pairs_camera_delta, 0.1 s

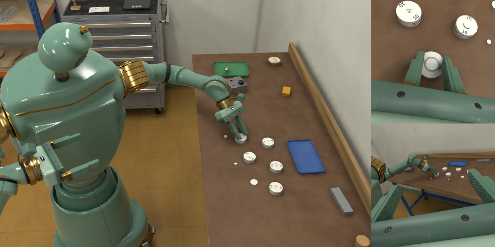R -265 71 938, 82 -32 47, 57 53 -63, 110. L 219 41 1400, 48 88 7, -74 44 -50, 29. Camera 980, -1 -76 -65

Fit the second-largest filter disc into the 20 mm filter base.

R: position x=+0 y=+0 z=+0 | L: position x=+0 y=+0 z=+0 rotation rx=+0.0 ry=+0.4 rz=+0.3 grip=-9
